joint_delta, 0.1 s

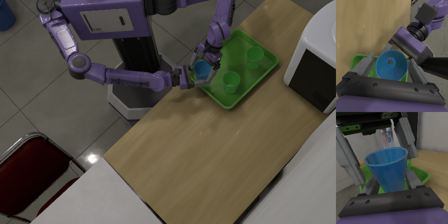R joints 78 -21 70 66 46 -17 46, 315 404 116, -17 98 -14, 98 18 0, 66. L joints 123 127 74 137 67 107 -70, 322 386 163, 30 -36 -88, -77 -64 0, 94. Torso joints 654. Camera 1024 389 1432, -38 -11 -92, 0 99 -11

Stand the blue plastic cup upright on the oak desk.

R500500500500500500500494 L500502500502500500500476
